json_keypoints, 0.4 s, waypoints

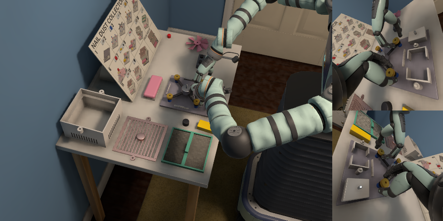R 507 -55 47, 0 -1 -100, 63 78 -1, 30, tips 12 18 104, 21 61 105, 5 60 105. L 507 53 47, -1 1 -100, -69 73 1, 27, tips 13 -18 104, 21 -58 106, 6 -58 105. Base. Camera 368 988 1166, 17 -60 -78, -96 -28 1
{"right": {"points": [507.1, -54.1, 167.3, 491.2, -74.4, 47.5, 522.7, -35.7, 47.2], "thumb": [11.9, 17.8, 104.1], "index": [20.6, 60.7, 105.1], "middle": [4.8, 60.0, 105.0]}, "left": {"points": [509.0, 52.3, 166.6, 491.2, 70.5, 47.0, 523.6, 36.0, 46.3], "thumb": [13.0, -18.0, 104.2], "index": [21.3, -58.2, 105.6], "middle": [5.6, -57.7, 105.1]}, "base": [0.0, 0.0, 0.000]}

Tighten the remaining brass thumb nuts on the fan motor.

{"right": {"points": [509.7, -55.2, 169.0, 512.5, -79.9, 49.1, 507.1, -30.9, 49.0], "thumb": [12.3, 18.7, 104.5], "index": [19.7, 60.4, 105.2], "middle": [5.8, 60.2, 105.0]}, "left": {"points": [509.5, 54.0, 167.7, 484.8, 54.2, 47.8, 533.6, 53.7, 47.6], "thumb": [13.1, -17.9, 104.3], "index": [20.3, -59.5, 105.6], "middle": [5.6, -59.2, 105.1]}}
